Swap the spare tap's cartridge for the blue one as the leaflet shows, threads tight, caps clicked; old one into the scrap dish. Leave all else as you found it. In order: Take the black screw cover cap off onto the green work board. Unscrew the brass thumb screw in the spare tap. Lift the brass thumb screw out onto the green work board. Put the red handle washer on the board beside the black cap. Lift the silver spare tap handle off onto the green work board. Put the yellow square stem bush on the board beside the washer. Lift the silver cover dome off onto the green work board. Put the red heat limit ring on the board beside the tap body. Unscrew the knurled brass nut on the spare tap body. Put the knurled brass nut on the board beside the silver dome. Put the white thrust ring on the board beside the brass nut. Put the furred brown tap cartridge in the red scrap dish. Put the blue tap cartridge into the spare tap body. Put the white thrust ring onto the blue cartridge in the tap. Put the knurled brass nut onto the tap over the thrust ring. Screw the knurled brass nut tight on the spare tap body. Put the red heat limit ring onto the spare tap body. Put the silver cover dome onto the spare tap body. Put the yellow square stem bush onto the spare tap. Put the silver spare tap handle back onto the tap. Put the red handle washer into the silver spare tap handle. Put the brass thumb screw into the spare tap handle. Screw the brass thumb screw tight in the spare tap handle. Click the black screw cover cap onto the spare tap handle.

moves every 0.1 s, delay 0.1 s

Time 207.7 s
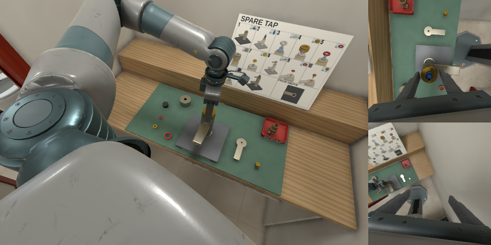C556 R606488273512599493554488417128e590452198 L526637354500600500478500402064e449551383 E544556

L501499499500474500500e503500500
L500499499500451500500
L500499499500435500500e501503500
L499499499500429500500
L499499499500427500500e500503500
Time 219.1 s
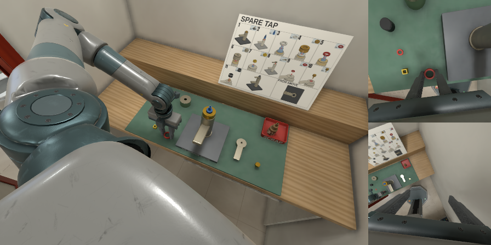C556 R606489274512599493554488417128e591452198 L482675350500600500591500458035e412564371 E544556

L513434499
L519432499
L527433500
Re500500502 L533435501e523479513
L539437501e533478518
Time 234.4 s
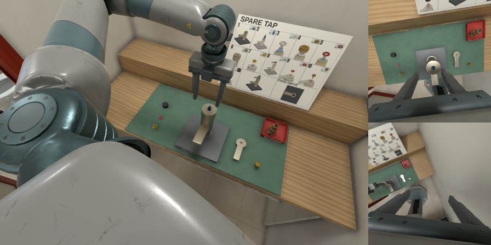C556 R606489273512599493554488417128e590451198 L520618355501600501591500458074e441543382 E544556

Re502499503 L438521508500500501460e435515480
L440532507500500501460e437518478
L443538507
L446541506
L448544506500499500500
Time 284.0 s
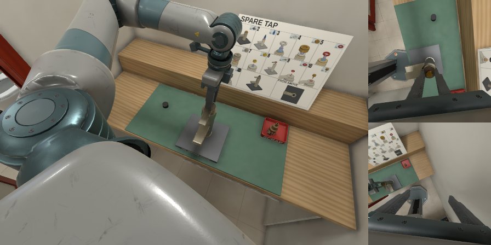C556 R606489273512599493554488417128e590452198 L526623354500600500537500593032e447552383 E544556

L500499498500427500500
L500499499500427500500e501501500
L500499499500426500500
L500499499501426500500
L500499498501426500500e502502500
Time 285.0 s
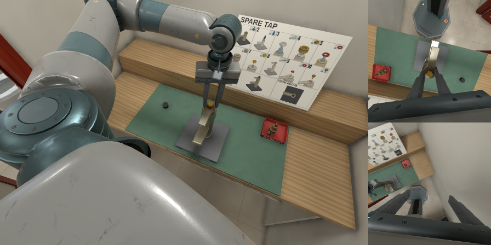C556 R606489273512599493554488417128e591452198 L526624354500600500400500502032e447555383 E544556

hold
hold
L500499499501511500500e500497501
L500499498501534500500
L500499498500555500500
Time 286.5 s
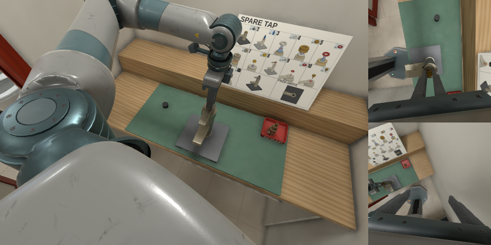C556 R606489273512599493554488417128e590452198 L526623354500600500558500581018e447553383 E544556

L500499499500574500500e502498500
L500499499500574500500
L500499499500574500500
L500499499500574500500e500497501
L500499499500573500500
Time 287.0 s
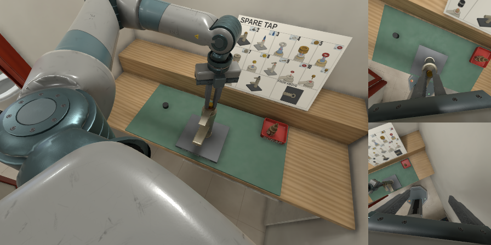C556 R606490273512599493554488417128e591452198 L526624354500600500600500499018e447553383 E544556

L500499499500573500500
L500499499500573500500e501498500
L500499499500574500500
L500499499500574500500
L500499499500574500500e502499500
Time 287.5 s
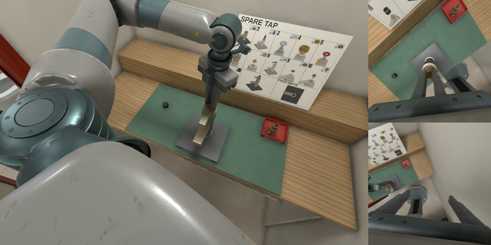C556 R606489274512599493554488417128e591452198 L526624354500600500548500412018e447551383 E544556

L500499499500565500500
L500499499500543500500
hold
L500499499500507500500
hold
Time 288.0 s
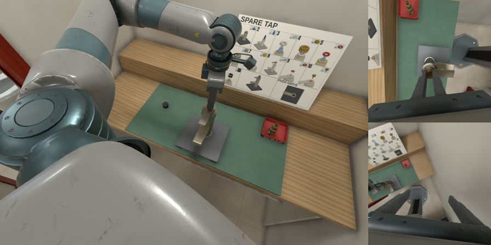C556 R606489274512599493554488417128e591452198 L526624354500600500481500402018e447551383 E544556

hold
L500499499500500500514
hold
hold
hold
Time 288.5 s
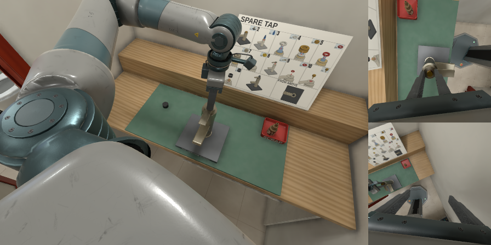C556 R606489274512599493554488417128e591452198 L526624354500600500480500402032e447551383 E544556

L500499498500499500500
L500499498500482500500
L500499498500460500500e503500500
L500499498500441500500
L500499499500433500500
L500499499500430500500e502501500
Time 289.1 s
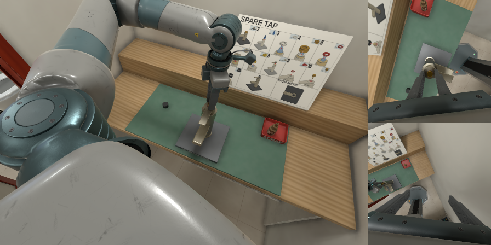C556 R606489273512599493554488417128e591452198 L526624354500600500516500401032e447551383 E544556

L500499499500429500500
L500499498500429500500
L500499498500429500500e502501500
L500499498500429500500
L499499498500429500500
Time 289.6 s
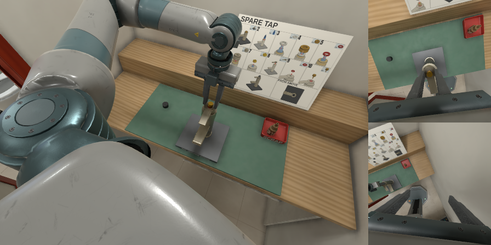C556 R606489273512599493554488417128e590452198 L526623354500600500592500461032e447552383 E544556

L499499498500429500500e501501500
L499499499500429500500
L500499499500429500500
L500499499500429500500
L500499498500429500500e502502500
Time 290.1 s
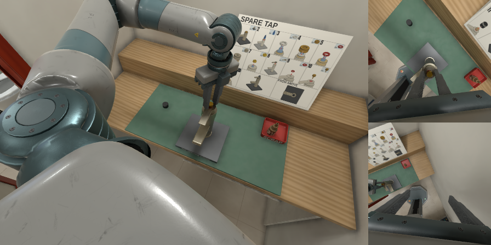C556 R606489273512599493554488417128e591452198 L526624354500600500581500559032e446552383 E544556

L500499499500429500500
L500499498500429500500e502499500
L500499499500429500500
L500499498501430500500
L500499499501430500500
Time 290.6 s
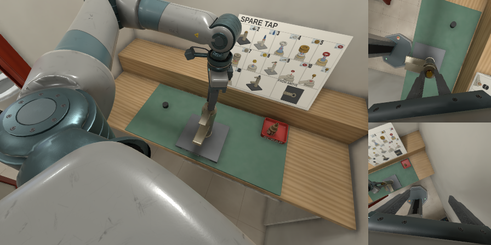C556 R606489273512599493554488417128e591452198 L526624354500600500481500598032e446553383 E544556

L500499498500429500500e502501500
L500499498500429500500
L500499498500429500500
L500499499500431500500
L500499499500447500500e502499500
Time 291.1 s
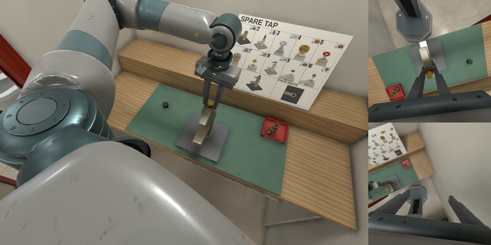C556 R606489273512599493554488417128e590452198 L526623354500600500411500545032e446553383 E544556

L500499499500469500468
hold
hold
L500499498
L500499498500502500500
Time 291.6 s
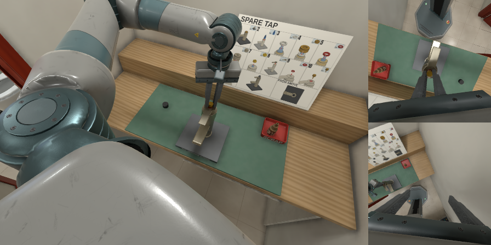C556 R606489273512599493554488417128e591452198 L526623354500600500400500499017e447553383 E544556

L500499498500520500500
L500499498500542500500
L500499498500561500500
L499499498500570500500
L499499498500573500500e502499500
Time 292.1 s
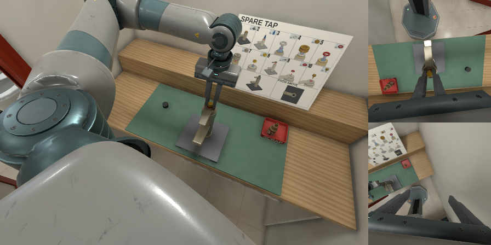C556 R606489273512599493554488417128e590452198 L526623354500600500411500545017e447554383 E544556

L499499498500573500500
L499499498500573500500e502497500
L499499499500574500500
L499499499500574500500
L499499499500574500500e499497501
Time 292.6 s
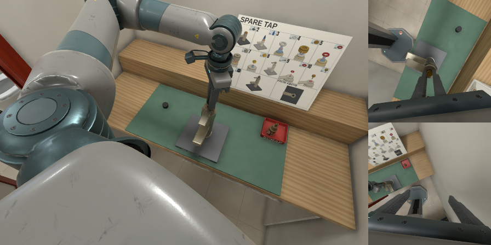C556 R606490273512599493554488417128e590452198 L526624354500600500496500600017e447554383 E544556

L499499499500573500500
L499499499500573500500
L499499499500574500500e501498500
L499499500500574500500
L499499500500574500500
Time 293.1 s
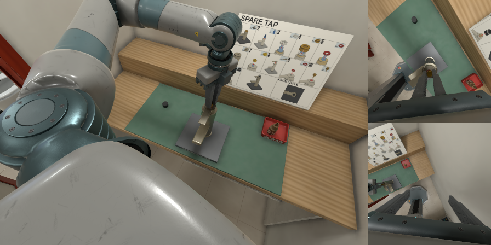C556 R606488274512599493554488417128e590452198 L526623354500600500585500552017e446552383 E544556

L499499500500573500500e502497500
L500499500501573500500
L500499500501574500500
L500499500501574500500
L500500500500574500500e500498501
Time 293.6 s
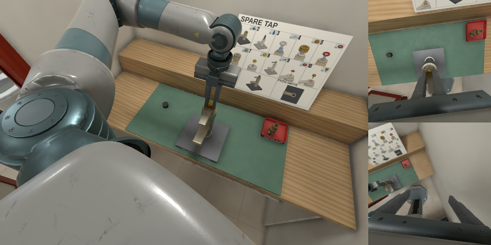C556 R606489273512599493554488417128e590452198 L526624354500600500587500451017e447551383 E544556

L500500500500574500500
L500500500500574500500
L500500500500573499500
L501500499500556499500e501498500
L501500499500533499500
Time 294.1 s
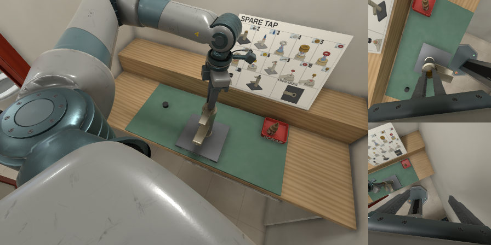C556 R606488274512599493554488417128e590452198 L526623354500600500500500400017e447551383 E544556

L501500499500514500500
hold
hold
hold
L501499499500500500515
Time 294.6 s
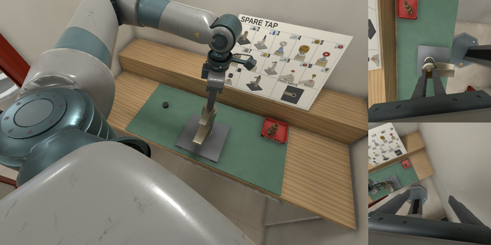C556 R606489274512599493554488417128e591452198 L526624354500600500480500402017e447550383 E544556

hold
hold
hold
L499499498500492500500
L499499498500471500500
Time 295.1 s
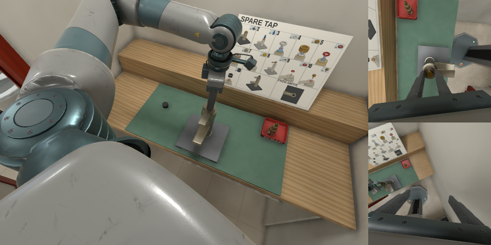C556 R606489273512599493554488417128e590452198 L526624354500600500480500402032e447550383 E544556

L499499498500450500500
L500499499500435500500
L500499499500429500500e501501500
L500499499500428500500
L500499498500427500500
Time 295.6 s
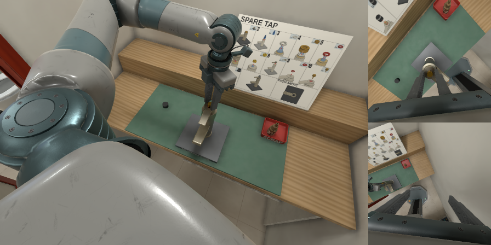C556 R606489273512599493554488417128e591452198 L526624354500600500554500416032e447552383 E544556

L500499498500427500500e502500500
L500499498500427500500
L500499499500427500500
L500499499500427500500
L500499499500427500500e501502500
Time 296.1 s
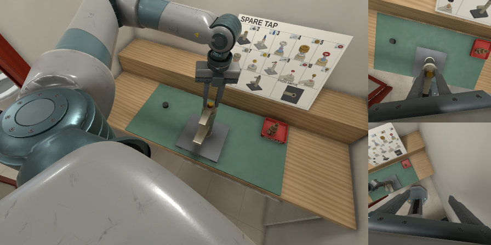C556 R606489273512599493554488417128e590452198 L526624354500600500600500505032e446552383 E544556

L500499498500427500500
L500499498500427500500
L500499498500427500500e502501500
L500499499500427500500
L500499499500427500500
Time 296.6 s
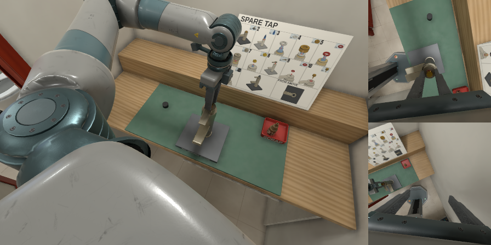C556 R606489273512599493554488417128e590452198 L526624354500600500545500589032e446553383 E544556

L499499499500427500500
L499499498500427500500e501500500
L500499498500427500500
L500499498500427501500
L500499499500427501500
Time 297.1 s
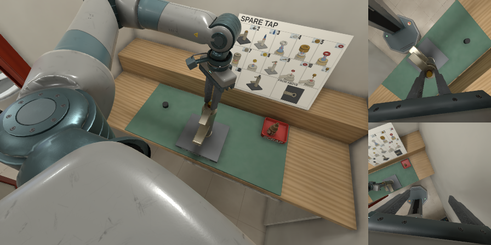C556 R606488273512599493554488417128e590452198 L526623354500600500444500583032e446553383 E544556

L500499499500427500500
L500499499501427500500e502502500
L500499498501427500500
L500499498500427500500e503498500
L500499498500427500500
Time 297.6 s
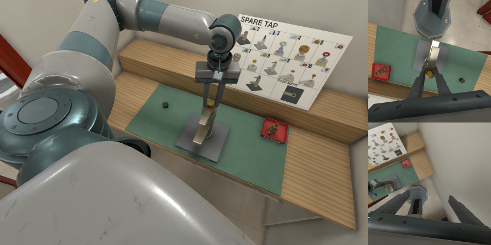C556 R606489273512599493554488417128e591452198 L526624354500600500400500493032e446555383 E544556

L500499499500430500500
L500499499500448500500
L500499498500471500468
hold
hold
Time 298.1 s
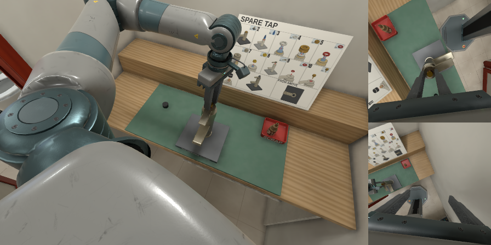C556 R606489273512599493554488417128e590452198 L526624354500600500433500426032e446555383 E544556

hold
hold
hold
hold
hold
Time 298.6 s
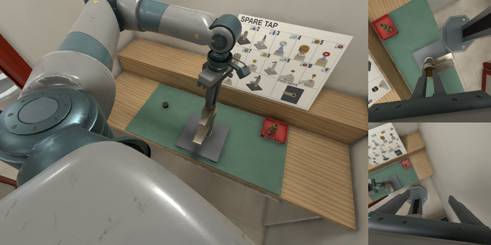C556 R606489273512599493554488417128e591452198 L526624354500600500434500425018e446555383 E544556

L500499499500502500500
L500499499500521500500
L500499499500544500500e502499500
L500499499500562500500
L500499499500570500500
L500499499500572500500e502498500
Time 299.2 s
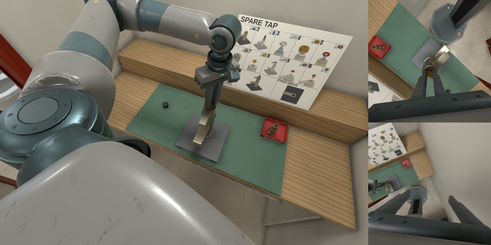C556 R606489274512599493554488417128e591452198 L526624354500600500406500465018e447555383 E544556

L500499499500573500500
L500499499500573500500
L500499499500573500500e503498500
L500499499500573500500
L500499499500573500500e501495501
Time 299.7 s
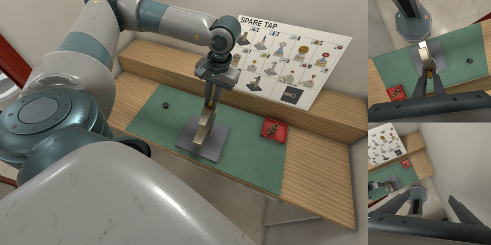C556 R606490274512599493554488417128e591452198 L526625354500600500423500564018e446555383 E544556

L500499499501574500500
L500499499501574500500
L500499499500574500500
L500499499500573500500e502499500
L500499499500573500500
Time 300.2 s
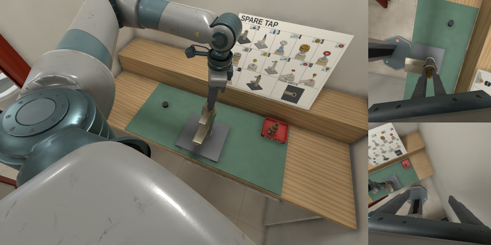C556 R606488274512599493554488417128e590452198 L526623354500600500519500598018e447552383 E544556

L500499499500573500500e500496501
L500499499500573500500
L500499499500573500500
L500500499500573500500e501499500
L500500499500574500500
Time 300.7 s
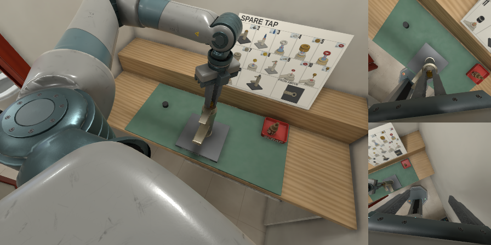C556 R606488274512599493554488417128e590452198 L526623354500600500595500532018e447551383 E544556

L500500499500574500500
Re502501502 L500500499500573500500e500498500
L500500499500573500500
L500500499500572500500
L500500499500564500500
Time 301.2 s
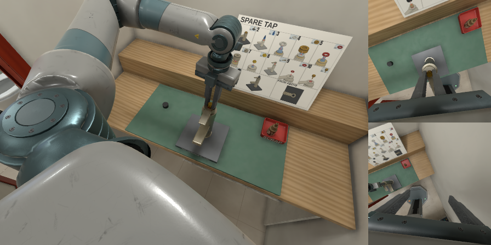C556 R606489274512599493554488417128e591452198 L526624354500600500575500433018e447552383 E544556

L500500499500553500500e501497501
L500500499500544500500
L499500499500539500500
L499500499500528500500
hold
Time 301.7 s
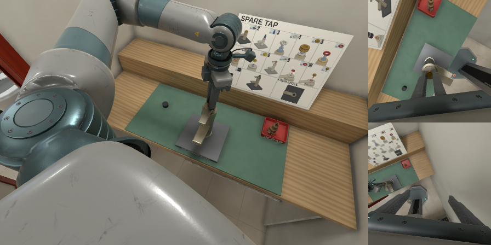C556 R606488274512599494554488417128e590452198 L526623354500600500513500401018e447550383 E544556

hold
hold
hold
L499499499500501500517
hold
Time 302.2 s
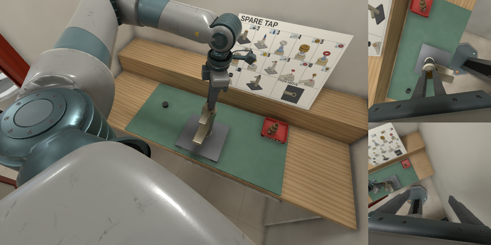C556 R606488274512599493554488417128e590452198 L526623354500600500505500400018e447550383 E544556

hold
hold
L500499498
hold
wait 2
L500489499
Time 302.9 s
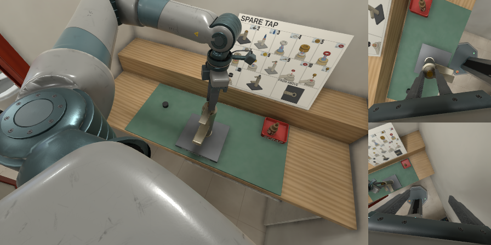C556 R606488273512599493554488417128e590452198 L526623354500600500504500400035e446550383 E544556

L499478500
L494465504500496500500
L486459510500492500500
L473469521500486500500
L462487531500481500512e454494489
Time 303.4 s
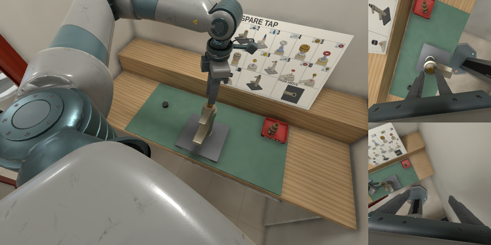C556 R606488273512599493554488417128e590452198 L524614356500600500508500400035e443546382 E544556

L454508537500478501500
L453521539500477500500
L453531538500476500500
L456537537501476500500
L458540535501476501500
